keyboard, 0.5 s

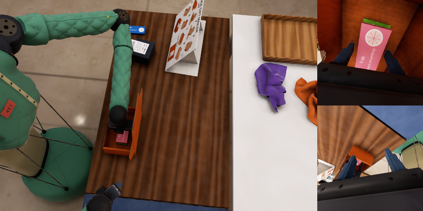R -195 1284 192, 5 91 42, -78 30 -55, 70. L -177 1442 517, 0 100 0, 99 0 -11, 76. Base. Camera 1480, 0 91 42, 100 0 0

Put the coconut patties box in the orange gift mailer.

L> a4 r46 w1
